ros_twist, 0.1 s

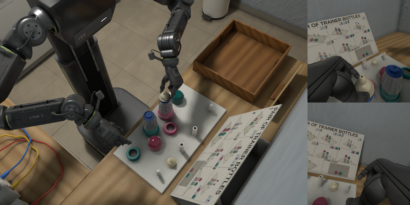R 492 -232 218, 24 43 -87, 96 -26 13, 28, tips 13 11 104, 13 67 105, 5 37 63, -8 34 56, -18 33 50. L 470 13 164, -9 -52 -85, -99 16 1, 18, tips 12 -18 104, 12 -58 105, 5 -38 53, -9 -35 47, -18 -35 43. Base. Camera 863 -430 1074, -38 36 -85, 76 65 -6

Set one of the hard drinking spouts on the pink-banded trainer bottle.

right_twist: {linear: {x: 0.000, y: 0.000, z: 0.000}, angular: {x: 0.00, y: 0.00, z: 0.00}}
right_gripper: {position: 0.028}
right_thumb: {thumb_x: 0.000, thumb_y: 0.000, thumb_z: 0.000}
right_index: {index_x: 0.000, index_y: 0.000, index_z: 0.000}
right_middle: {middle_x: 0.000, middle_y: 0.000, middle_z: 0.000}
right_ring: {ring_x: 0.000, ring_y: 0.000, ring_z: 0.000}
right_little: {little_x: 0.000, little_y: 0.000, little_z: 0.000}
left_twist: {linear: {x: 0.004, y: 0.000, z: -0.024}, angular: {x: 0.00, y: 0.00, z: 0.00}}
left_gripper: {position: 0.002}
left_thumb: {thumb_x: 0.000, thumb_y: 0.014, thumb_z: 0.002}
left_index: {index_x: -0.002, index_y: -0.017, index_z: 0.005}
left_middle: {middle_x: 0.000, middle_y: 0.000, middle_z: 0.000}
left_ring: {ring_x: 0.000, ring_y: 0.000, ring_z: 0.000}
left_little: {little_x: 0.000, little_y: 0.000, little_z: 0.000}
cmd_vel: {linear: {x: 0.000, y: 0.000}, angular: {z: 0.00}}
